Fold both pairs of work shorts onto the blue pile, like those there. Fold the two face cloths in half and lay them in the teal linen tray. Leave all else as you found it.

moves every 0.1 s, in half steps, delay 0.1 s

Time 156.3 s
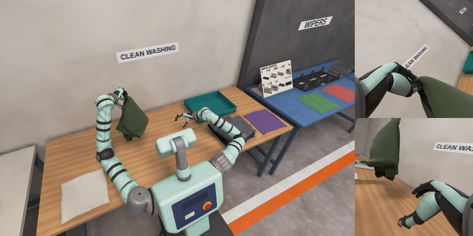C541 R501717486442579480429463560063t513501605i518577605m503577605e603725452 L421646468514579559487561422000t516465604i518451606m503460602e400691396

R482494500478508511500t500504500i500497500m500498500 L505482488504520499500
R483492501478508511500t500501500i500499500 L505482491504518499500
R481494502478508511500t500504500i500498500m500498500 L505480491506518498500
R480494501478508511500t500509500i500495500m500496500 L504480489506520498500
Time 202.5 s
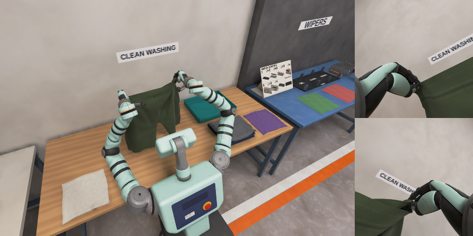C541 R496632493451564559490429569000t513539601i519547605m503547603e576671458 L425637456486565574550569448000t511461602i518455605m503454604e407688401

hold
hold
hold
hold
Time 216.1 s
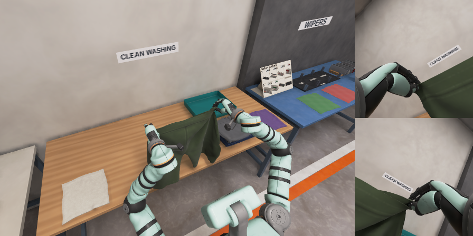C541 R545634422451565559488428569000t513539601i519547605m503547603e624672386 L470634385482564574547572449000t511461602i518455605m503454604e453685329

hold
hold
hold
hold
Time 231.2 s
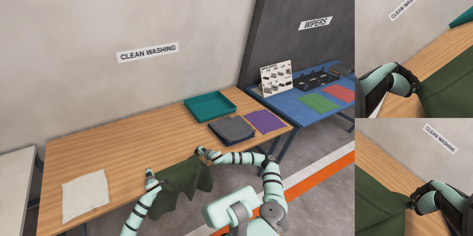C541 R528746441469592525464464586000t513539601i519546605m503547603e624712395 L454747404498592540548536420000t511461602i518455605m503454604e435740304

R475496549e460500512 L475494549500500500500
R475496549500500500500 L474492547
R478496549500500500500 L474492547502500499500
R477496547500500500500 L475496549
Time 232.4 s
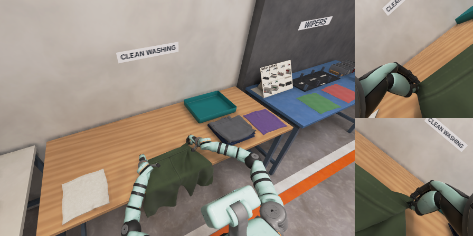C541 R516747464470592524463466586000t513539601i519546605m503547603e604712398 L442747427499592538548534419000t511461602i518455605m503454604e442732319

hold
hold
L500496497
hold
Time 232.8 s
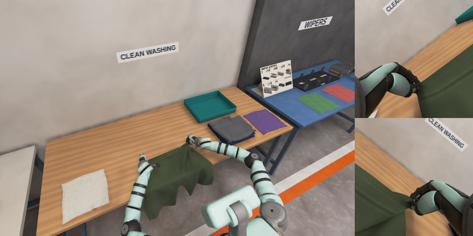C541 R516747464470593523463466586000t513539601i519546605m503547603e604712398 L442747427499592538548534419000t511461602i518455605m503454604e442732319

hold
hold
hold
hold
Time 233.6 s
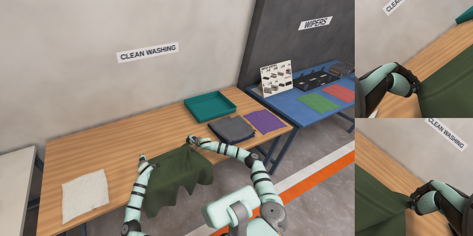C541 R516747464470593523463466586000t513539601i519546605m503547603e604712398 L442747427499592538548534419000t511461602i518455605m503454604e442732319

hold
hold
hold
B501500500
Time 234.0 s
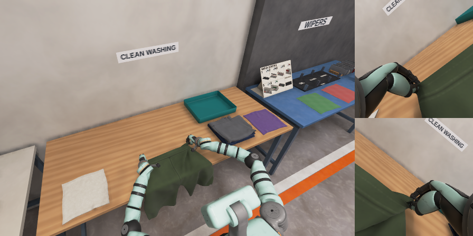C541 R516747464470593523463466586000t513539601i519546605m503547603e604712398 L442747427499592538548534419000t511461602i518455605m503454604e442732319

B505500500
R502498499 B513500500
B521500500
B528500500
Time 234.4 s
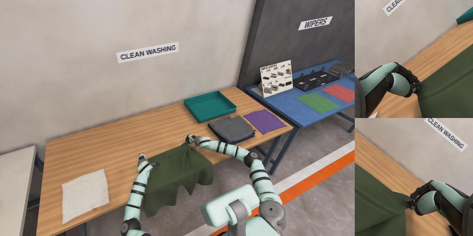C541 R515746467470592524463466586000t513539601i519546605m503547603e603712401 L441746430499592539548535419000t511461602i518455605m503454604e441732321

B535500500
B542500501
B547500501
B551500500
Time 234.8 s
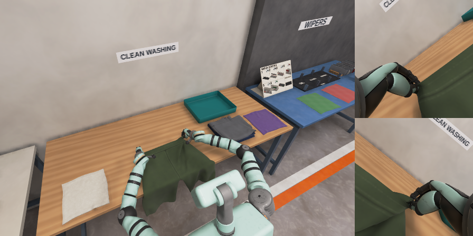C541 R507747483470592523463466586000t513539601i519546605m503547603e596712415 L433747445499592538548534419000t511461602i518455605m503454604e435732335

B554501500
B556501501
B557500501
B557500500
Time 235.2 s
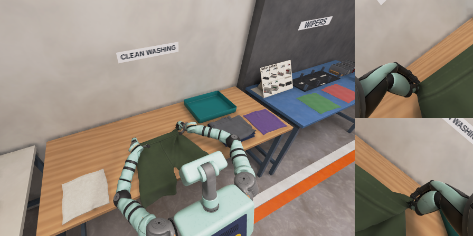C541 R495747504470593523463466586000t513539601i519546605m503547603e585712436 L421747467499592538548534419000t511461602i518455605m503454604e424732356

B555500500
B553500501
B549500501
B544500500
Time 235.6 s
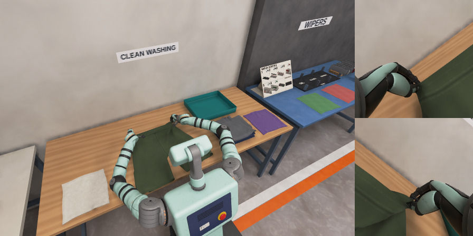C541 R484747526470593523462466586000t513539601i519546605m503547603e574712458 L410747488499592538548534419000t511461602i518455605m503454604e412732378

B538500500
B532500500
B524500500
B517500500
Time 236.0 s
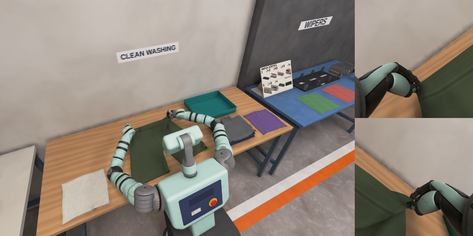C541 R477747541470593523462466586000t513539601i519546605m503547603e567712474 L403747503499592538548534419000t511461602i518455605m503454604e405732393

B509500500
hold
hold
hold
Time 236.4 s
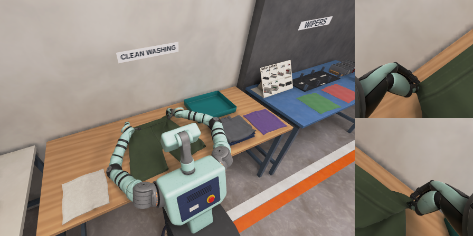C541 R476747543470592523462466586000t513539601i519546605m503547603e564712478 L402747505499592538548534419000t511461602i518455605m503454604e402732397

hold
hold
hold
hold
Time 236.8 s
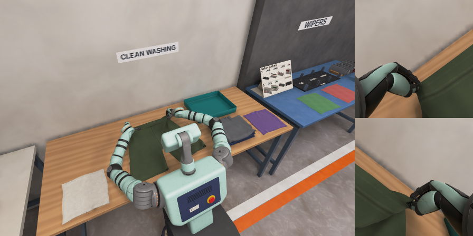C541 R476747544470593523462466586000t513539601i519546605m503547603e564712478 L402747506499592538548534419000t511461602i518455605m503454604e403732397

hold
hold
hold
R497510505497500497500 L497510505497500500500
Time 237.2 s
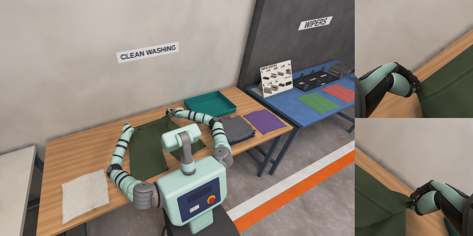C541 R476747543470592523462466586000t513539601i519546605m503547603e564712478 L402747505499592538548534419000t511461602i518455605m503454604e403732397

R493524514495500494500 L493524514492502499500
R493528516493498495500 L491530518490502498500
R491528515493498495500 L491528518492502499500
R493526514495500494500 L491524515492502499500
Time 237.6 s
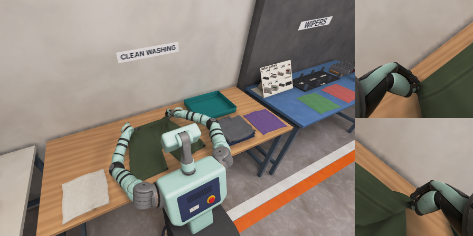C541 R474753547473594519460471587000t513539601i519546605m503547603e559714478 L400753509500594533548529417000t511461602i518455605m503454604e405731400

R493520511495500494500 L493518511493500498500
R498510504 L495508504
R502500499
hold
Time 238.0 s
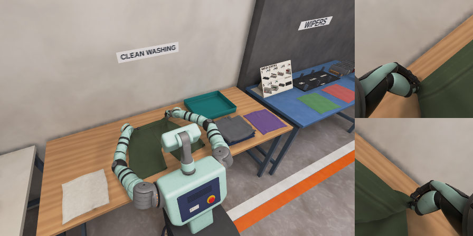C541 R473757549476596516459476588000t513539601i519546605m503547603e553715477 L399757511501596529548525416000t511461602i518455605m503454604e409730404

L502496496
R500498497t503522488i497481491 Lt506474485
R498502501t502515493i497486494m501495499 L498500501498502501500t505481491i498515493m501507497
R498504504499500498500t501500499i498496498m501500500 L497502505497502500500t503497499i499504498m501501500
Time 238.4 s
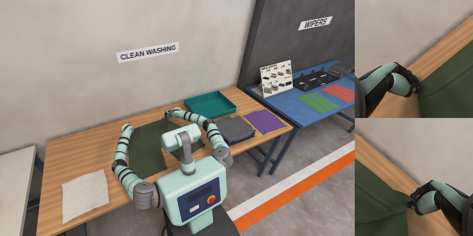C541 R472758549476596516459475588000t512540602i518547605m503547604e552716477 L399758512501596528547525415000t511461602i518455605m503454604e409730405

R498500504t500490502i500503500m501503501 L497500505t502509502i499496500m501496501
R498496504t500489503m501504501 L497498503i500497500m500497500
R498496501t499485503i501506500m501508502 L498496501t502513502i500493500m500493500
R498496501t500491502m500504501 L500496503t501507501i500496500m500497500
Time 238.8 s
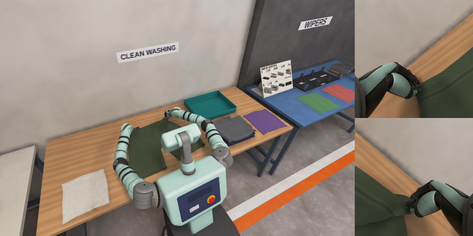C541 R472758551477596515459476588006t513531604i517550605m504550605e550716477 L398758513501596528547524415005t512469604i518452605m503451605e410729406

R500494503t500494500i500505500m500505500 L500496503t500507500i500494500m500495500
R498494501t500498500i500502500m500502500 L500494503t500502500i500498500m500498500
R498494501503500500500t500497500i500504500m500504500 L498492501t500505500i500495500m500495500
R497494503t500498500i500502500 L498492501501500502500t500502500i500497500m500497500
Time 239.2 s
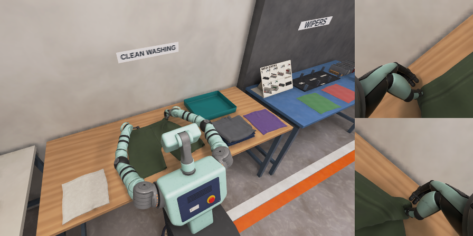C541 R471758552477596515459476588019t513524605i518555605m504555605e548716476 L397758514501596528547524415017t513476604i518446605m503446605e412728408

R497492503503500500500t500495500i500505500m500505500 L498492504t500505500i500494500m500494500
R500490503t500498500i500502500m500502500 L498492504503498500500t500503500i500498500m500498500
R500490503501500502500t500494500i500505500m500505500 L500490503504498502500t500506500i500495500m500495500
R498490501503500503500t500498500i500502500m500502500 L498490501t500503500i500498500m500498500
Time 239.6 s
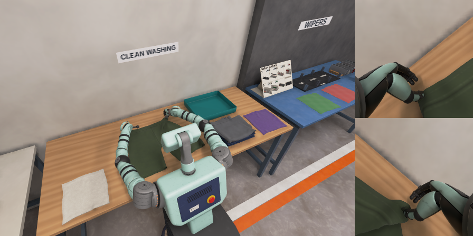C541 R470757554477596517459475588026t513520605i518559605m504559605e546716476 L396757516501596529547525416027t513480604i518441605m503441605e413726409

R499486498504500502500t500494500i500506500m500506500 L500486500501500502500t500506500i500494500m500494500
R500478497t500498500i500502500m500502500 L502478499t500502500i500498500m500498500
R502466493503500500500t500494500i500506500m500505500 L502466493503500503500t500506500i500495500m500495500
R504454489504500499500t500498500i500502500m500501500 L504454489t500502500i500498500m500498500
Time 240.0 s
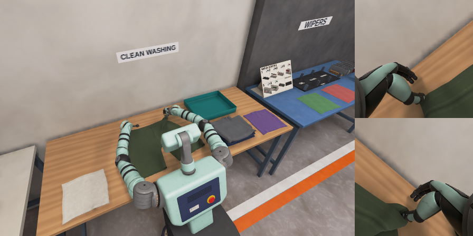C541 R470754555476595518459473587036t513515605i518564605m504564605e545715476 L396754517499595530547527416036t512485604i518436605m503436605e414725410

R507444484503502497500t500494500i500505500m500505500 L509444485503500503500t500506500i500495500m500495500
R509440482503502497500t500498500i500501500m500502500 L509440482501500504500t500502500i500498500m500498500
R507438484503500497500t500494500i500505500m500506500e510468502 L507440484t500505500i500495500m500495500
R507438484503500497500t500498500i500502500m500502500 L509438485500500503500t500502500i500498500m500498500
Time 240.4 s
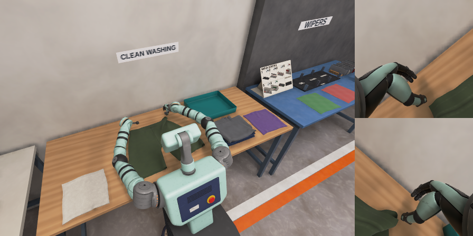C541 R471742552477595522460470587044t512511605i518568605m504568605e550710477 L397742515496595531546529416045t512489604i518432605m503432605e410723408

R507438484503500497500t500495500i500505500m500505500 L509438485501500504500t500505500i500495500m500495500
R507442484i500504500 L509440485501500504500e496472501
R505464488502500499500 L505464488
L502486493
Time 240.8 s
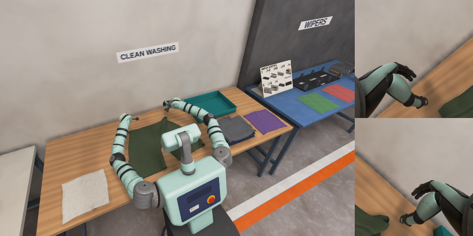C541 R472730550479595524459469586054t512506605i518573605m503573605e553703477 L398730512494595532545531416054t512494604i518427605m503427605e408718407

hold
hold
hold
hold
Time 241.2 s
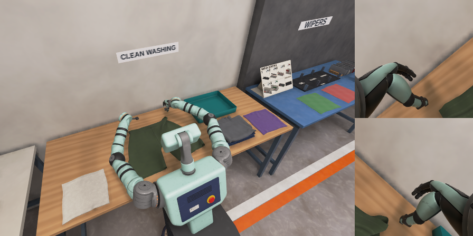C541 R472730550479595524459469586055t512506605i518574605m503573605e553702477 L398730512494595531545531416055t512494604i518427605m503427605e408717407

R502494493
L503496497
L503496497
R500496497
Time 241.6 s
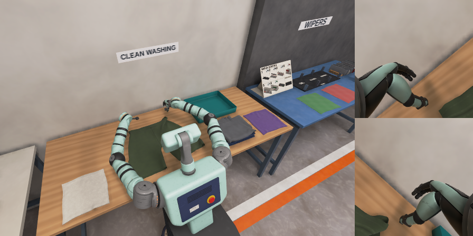C541 R472730549479595524459469586055t512506605i518574605m503573605e554702477 L398729512494595531545531416055t512494604i518427605m503427605e408717407

hold
hold
R527504470497500497500i500499500
R554512446495500494500
R561514439492498494500t501504500i500496500m500498500
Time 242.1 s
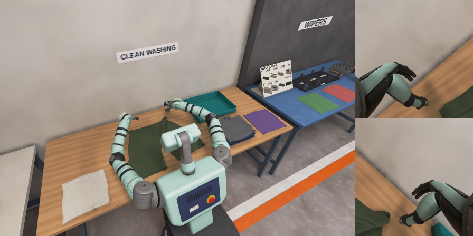C541 R476731545480595523459471586055t512505605i518573605m503574605e557702478 L398730512494595531545531416055t512494604i518427605m503427605e408717407

R561516439491498492500t500501500i500499500
R560516438491500492500t500505500i500496500m500498500
R560516438491500492500t500499500i499500500m500500499
R559514439490500490500t500499500m500499500e557486484
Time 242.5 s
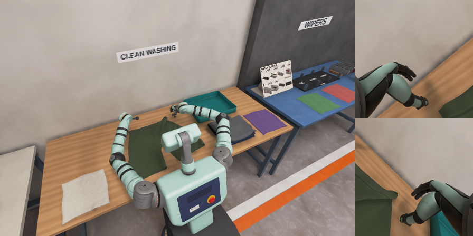C541 R490735532485597518457477587050t513508605i518570605m504572605e574701476 L399729512494595531545531416055t512494604i518427605m503427605e408717407

R559514439490498490500t500499500i500501500e553482482
R561516439492498491500
R561518439491500492500t500501500i500499500m500499500
R557520443490500490500t500504500i500497500m500499500
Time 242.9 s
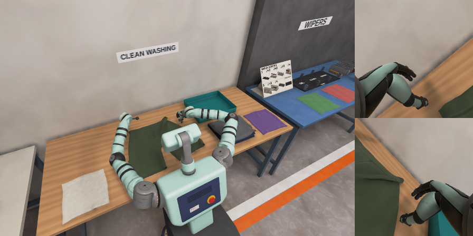C541 R503739519491599513455484588051t512507605i518571605m504571605e588698472 L399729512494595531545531416055t512494604i518427605m503427605e408717407

R551526445490500490500t500501500i500499500
R544534453489500493500
R538544458489500493500
R533552465489500493500
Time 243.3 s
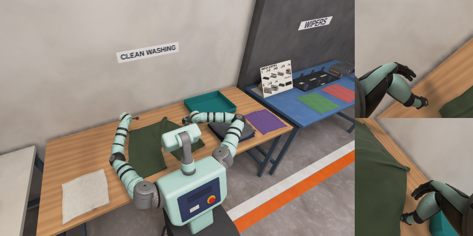C541 R514746509496600506455493589048t513509605i518569605m504570605e598697467 L399729512494595531545531416055t512494604i518427605m503427605e408717407

R527554470489500493500
R515540480
R505524491
R501516494
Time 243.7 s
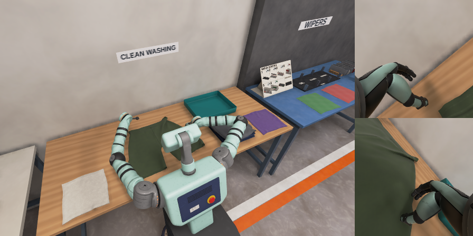C541 R519757503500600501455499589048t513509605i518569605m504570605e602699465 L399729512494595531545531416055t512494604i518427605m503427605e408717407

R501516494
R502516496
R502514496
R505506491500502500500
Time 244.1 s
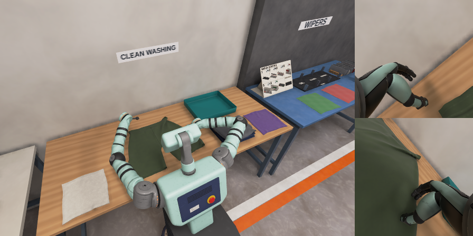C541 R519761503500600500455500589048t513509605i518569605m504570605e602701466 L399729512494595531545531416055t512494604i518427605m503427605e408717407

R509500485500504500500
R512498483500506500500
R512498483500506500500
R512498483500506500500
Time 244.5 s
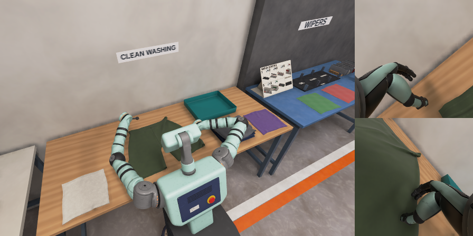C541 R521762500500600500458500591048t513509605i518570605m504570605e603701465 L399729512494595531545531416055t512494604i518427605m503427605e408717407

R512498483500506500500m500499500
R512498483500506500500
R512498483499506498500
R510498484499506498500
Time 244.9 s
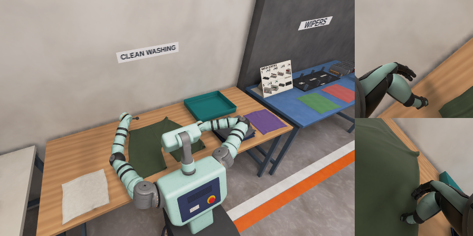C541 R524762497500600501462499592048t513509605i518570605m504570605e605700463 L399729512494595531545531416055t512494604i518427605m503427605e408717407

R510498484500506500500
R512498483500506500500t500498499
R510494484500506500500
R501470489500498500500
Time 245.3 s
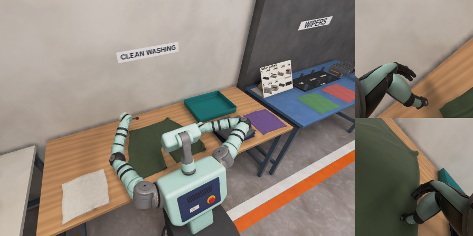C541 R526762494500600500466500594048t513509604i518570605m504570605e607699462 L399729512494595531545531416055t512494604i518427605m503427605e408717407

R492442494500490500500
R489430496500488500500t500501501
R487428497500488500500
R489428499500488500500e496472495
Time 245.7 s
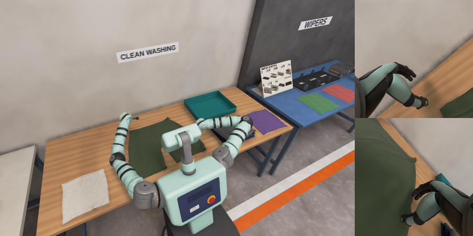C541 R525750493500600500460500592049t513508604i518570605m504570605e608695460 L399729512494595531545531416055t512494604i518427605m503427605e408717407

R489434499500490500500
R492458496500494500500
R497484497
hold
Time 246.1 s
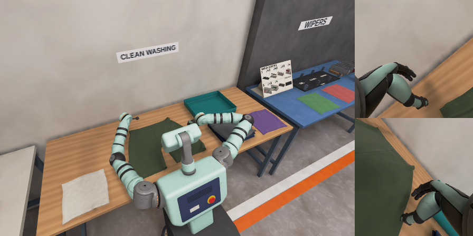C541 R523739493500600500454500589048t513509605i518570605m504570605e608690459 L399729512494595531545531416055t512494604i518427605m503427605e408717407

hold
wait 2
R499498498
hold
R499498498
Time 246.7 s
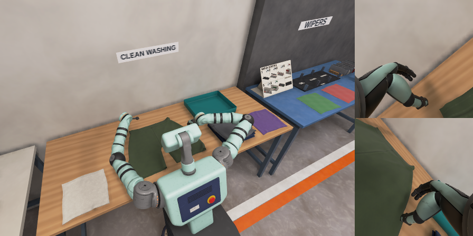C541 R523739493500600500455500589048t513509605i518570605m504570605e608690459 L399729512494595531545531416055t512494604i518427605m503427605e408717407

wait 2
B500500501
B500500508
B501500520
B501500533
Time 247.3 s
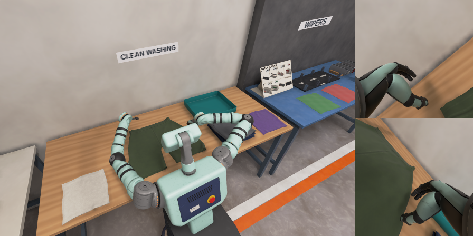C541 R522740493500600500454500589048t513509605i518570605m504570605e607690460 L397729511493595531546531417055t512494604i518427605m503427605e407717406

B501500546
B501500557
B502500565
R500496497 B502500570
